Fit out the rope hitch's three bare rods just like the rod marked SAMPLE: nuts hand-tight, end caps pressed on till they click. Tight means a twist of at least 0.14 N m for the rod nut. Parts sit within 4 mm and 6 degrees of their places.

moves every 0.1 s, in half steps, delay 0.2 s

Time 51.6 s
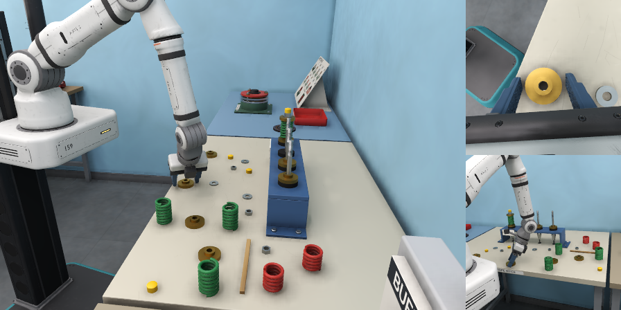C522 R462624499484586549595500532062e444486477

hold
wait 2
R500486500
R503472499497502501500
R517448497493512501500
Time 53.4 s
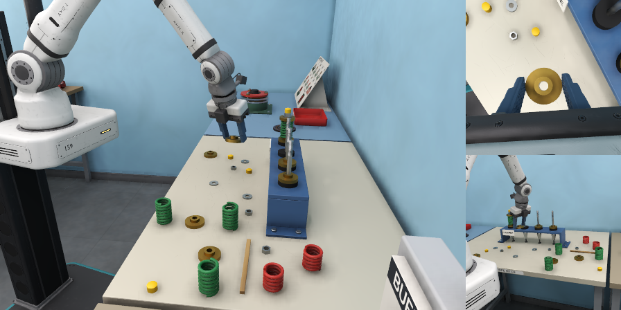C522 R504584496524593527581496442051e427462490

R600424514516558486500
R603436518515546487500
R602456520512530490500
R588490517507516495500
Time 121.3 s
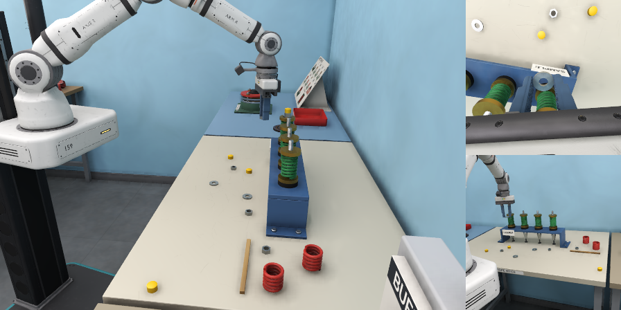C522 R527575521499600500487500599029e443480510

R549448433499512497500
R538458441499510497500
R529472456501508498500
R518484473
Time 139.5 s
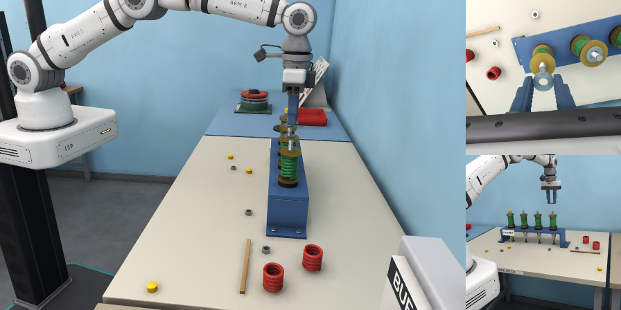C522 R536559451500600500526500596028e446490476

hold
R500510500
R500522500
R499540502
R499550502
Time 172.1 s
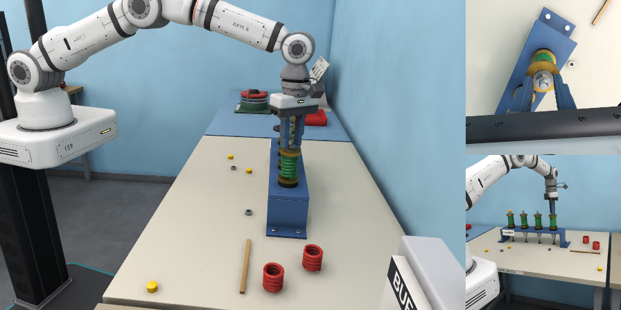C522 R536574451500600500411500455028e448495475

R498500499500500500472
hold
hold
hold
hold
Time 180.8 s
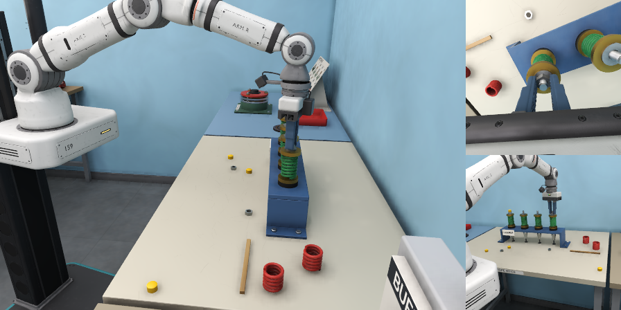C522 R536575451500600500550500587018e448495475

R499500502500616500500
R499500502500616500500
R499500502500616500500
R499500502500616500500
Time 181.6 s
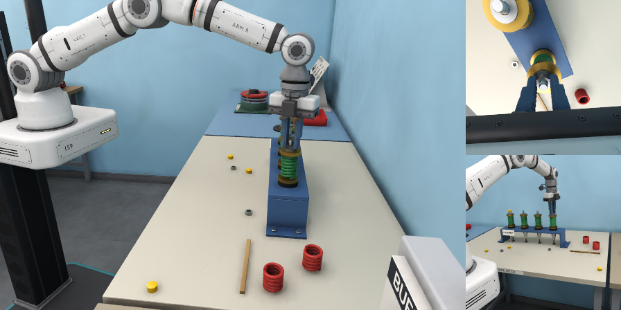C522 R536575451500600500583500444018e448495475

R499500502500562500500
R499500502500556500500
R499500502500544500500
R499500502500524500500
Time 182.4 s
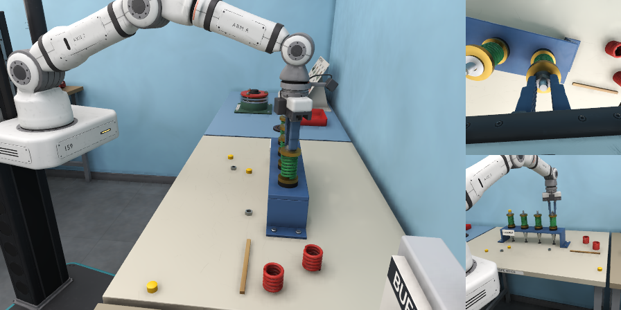C522 R536575451500600500518500402019e448495475

hold
hold
R501498498
hold
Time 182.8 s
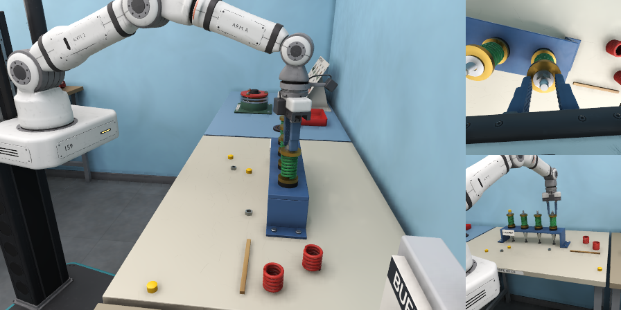C522 R535575451500600500517500402035e448494476

hold
hold
R499488502
R499474502500498500494
R496448500500488500500
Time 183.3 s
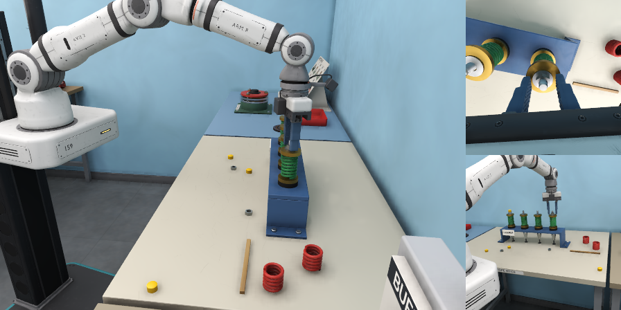C522 R536575451500600500517500402035e448495475

R490434502500474500500
R477446502500444500500
R463474506502416501500
R454496506501400503500
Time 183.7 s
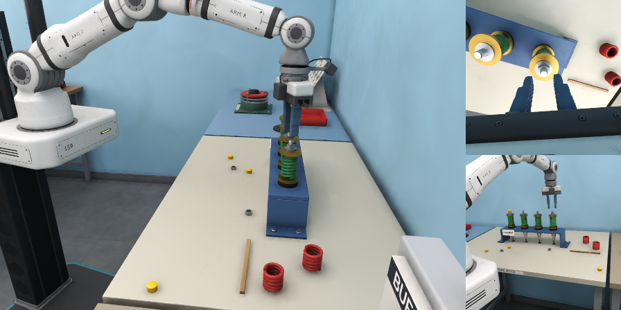C522 R534564452500600500530500405029e446490476

R452508507500398500500
R451518509500398500500
R452526507500398500500
R456536507502398501500
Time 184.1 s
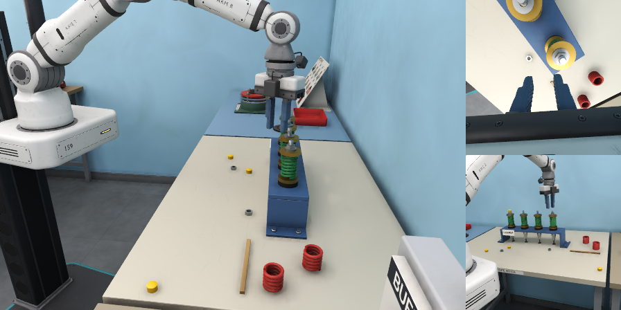C522 R525564453500600500584500445029e440480477

R462544505502398501500
R467554504500396500500
R472562502500396500500
R479574501500398500500
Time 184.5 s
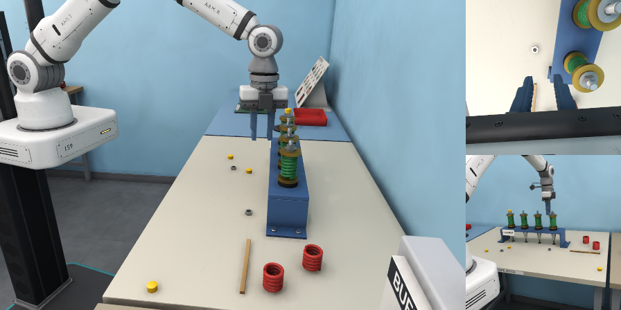C522 R517572454500600500599500514029e436474478

R485582499500398500500
R486592497500398500500
R485598499500402500500
R487604500500414500500
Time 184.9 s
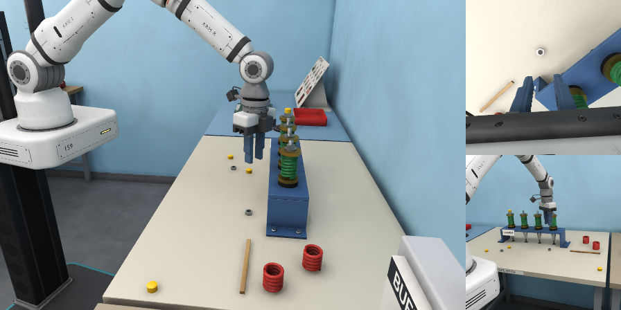C522 R513588454500600500564500577029e438477476

R488606501500430500500
R491600500500454500500
R494586499500474500500
R496562500498488499500
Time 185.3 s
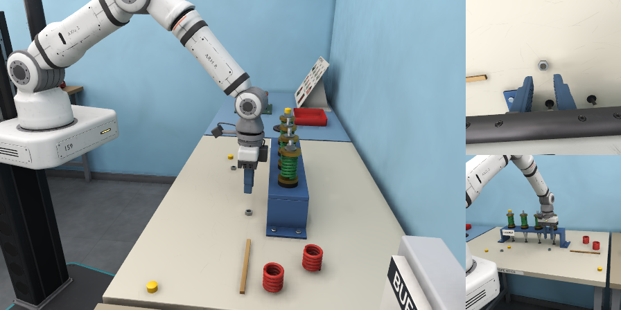C522 R510609454500600500513500599029e444487474

R497538501
R499516502
hold
R500500500
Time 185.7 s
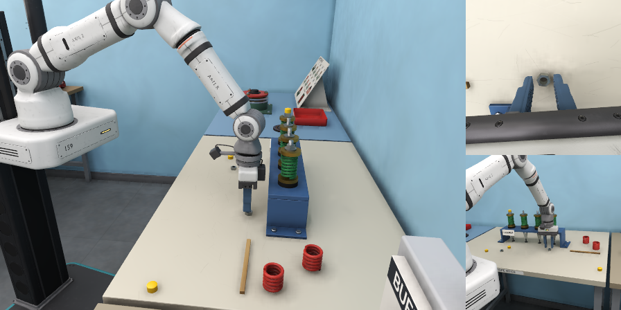C522 R510621454500600500505500600029e448495473

hold
R500500500
R500506500
R498514499
R498520499
R500518500500502500500
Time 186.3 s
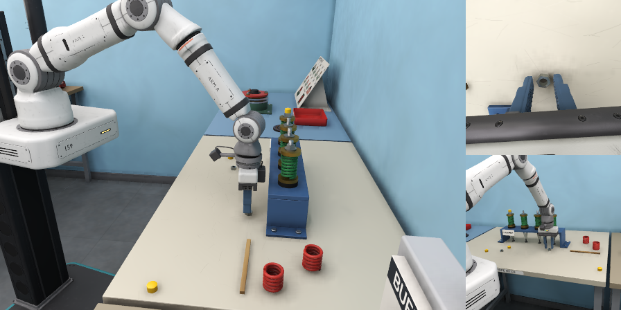C522 R510622454500600500505500600029e448496473

R500512500
hold
hold
R500498500500500500472
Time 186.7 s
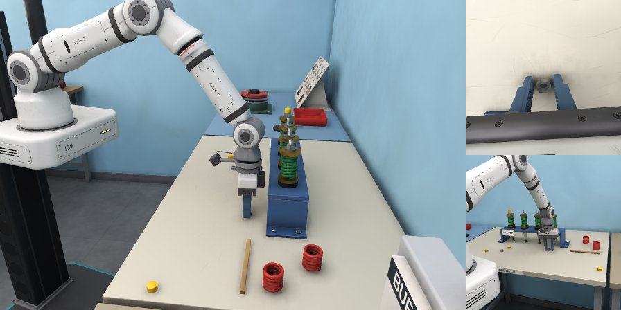C522 R510625454500600500506500600029e449498473

hold
hold
hold
hold
hold
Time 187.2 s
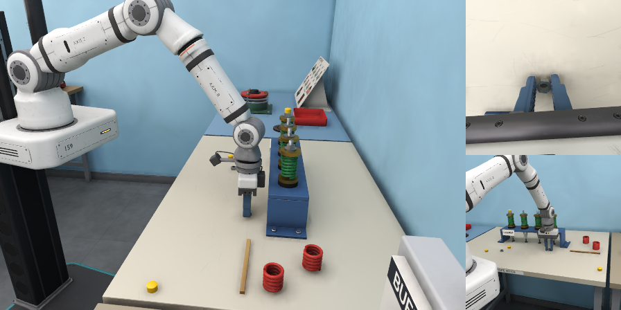C522 R510625454500600500506500600021e449498473

R500500500500500500514
R500500500500500500508
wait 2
R498494499
R498486499
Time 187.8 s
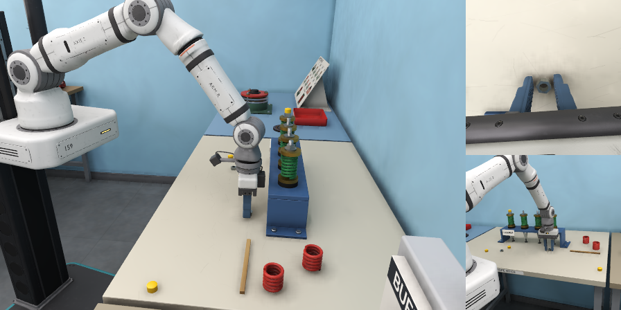C522 R510625454500600500506500600029e449499473

R500480500
R500480500
R500484500
hold
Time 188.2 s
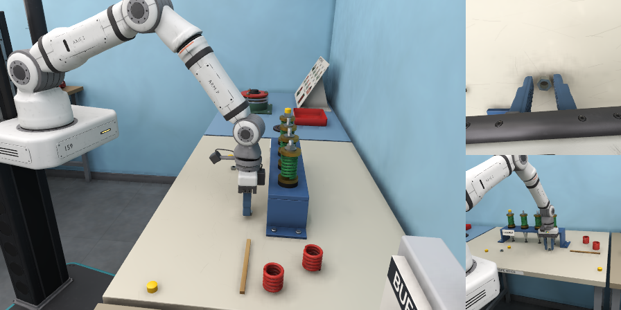C522 R510623454500600500506500600029e449497473

hold
hold
R499508502
R499516502
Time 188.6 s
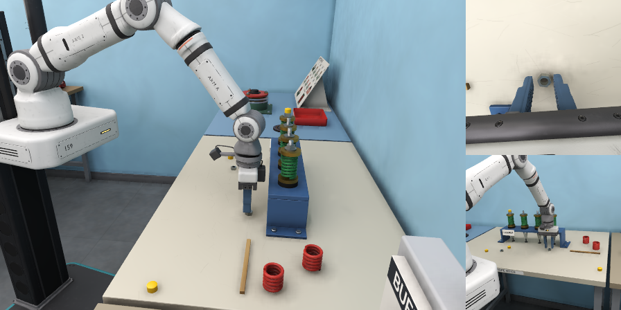C522 R510621454500600500506500600029e448495473

R500520500
R500518500
R500512500
hold
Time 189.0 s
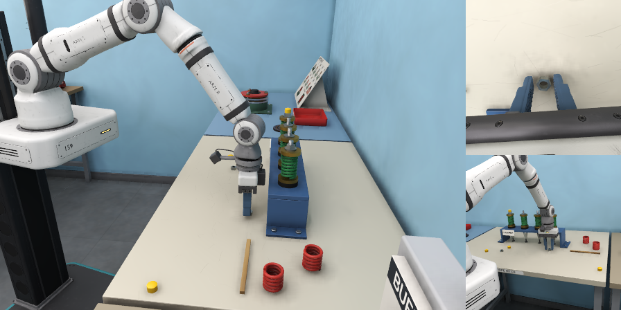C522 R510624454500600500506500600029e449497473

hold
R500498500501500498472
hold
hold
hold
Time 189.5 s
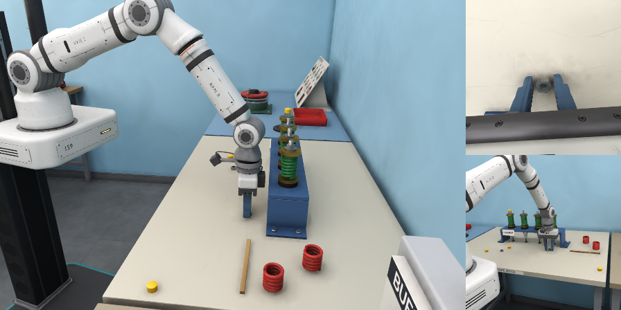C522 R510625454500600500506500600029e449498473

hold
hold
R500500500500500500514
R500500500500500500508
hold
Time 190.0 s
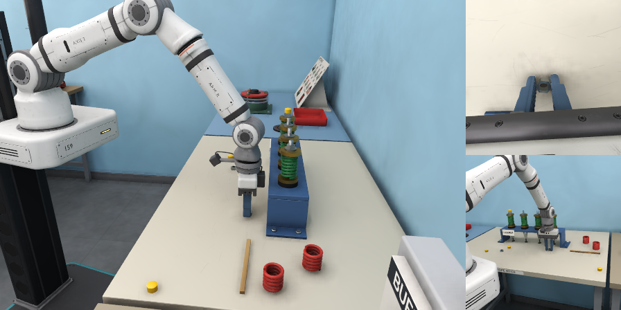C522 R510625454500600500506500600021e449498472

hold
hold
hold
R500494500
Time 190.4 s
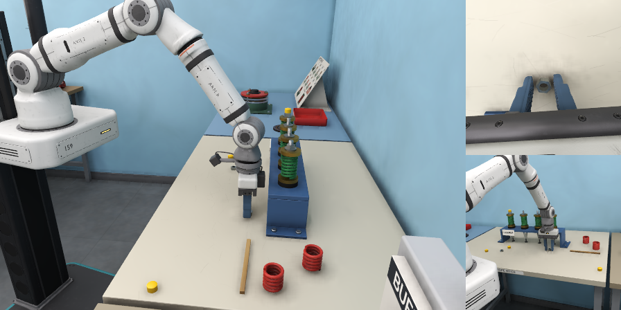C522 R510625454500600500506500600029e449498472

R500486500
R500480500
R497480501
R497484501
hold
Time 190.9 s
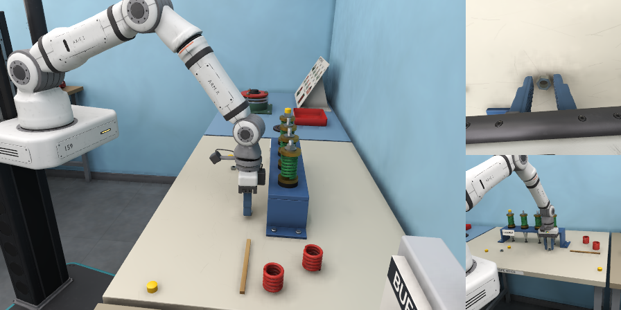C522 R510623454500600500506500600029e449497473

hold
hold
R500508500
R500516500
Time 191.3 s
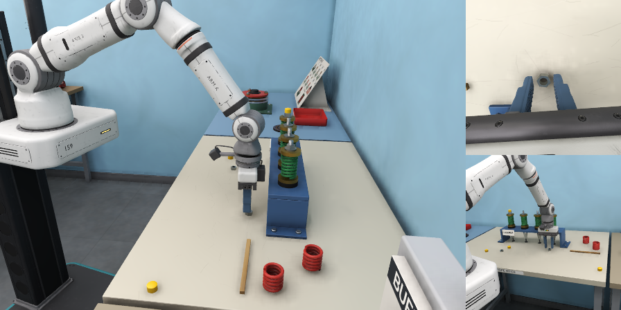C522 R510621454500600500506500600029e448495473

R500522500
R500520500
hold
hold
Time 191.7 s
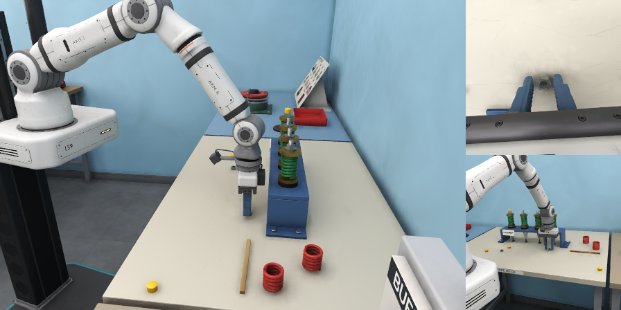C522 R510624454500600500506500600029e449497473

hold
R500500500500500500472
hold
hold
hold
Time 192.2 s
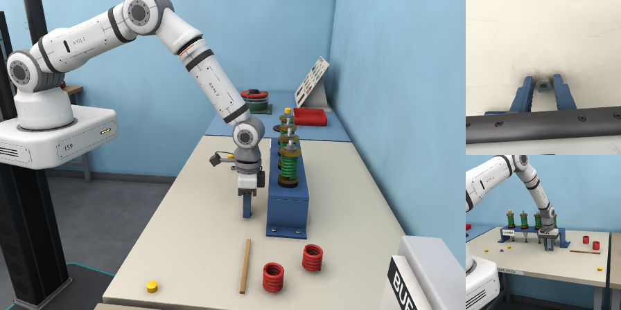C522 R510625454500600500506500600029e449498472

hold
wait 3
R500498500500500500514
R500498500500500500508
hold
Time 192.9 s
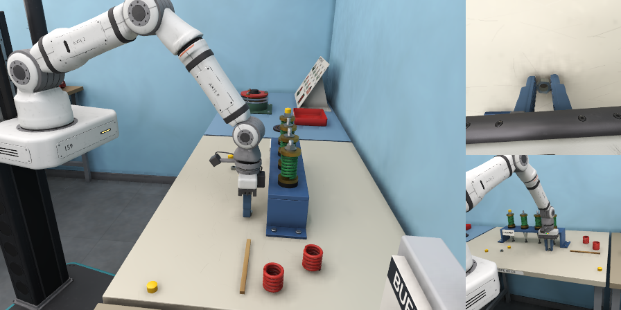C522 R510625454500600500506500600021e449498472

hold
R500496500
R500488500
R500482500
R498478499
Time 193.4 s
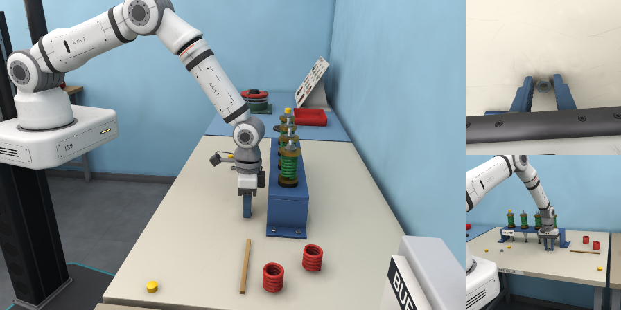C522 R510625454500600500506500600029e449498472

R497484501
hold
R499498502
hold
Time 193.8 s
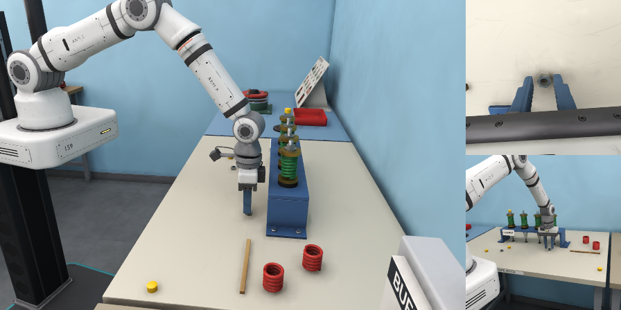C522 R510621454500600500506500600029e448496473

hold
R500506500
R500516500
R500522500
R500518500
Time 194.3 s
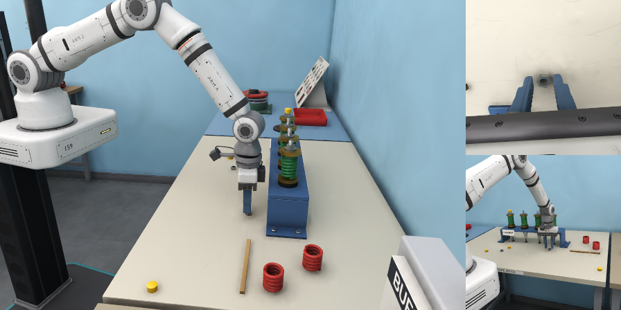C522 R510622454500600500506500600029e448496473

R500510500
R500504500
hold
R500500500500500500472
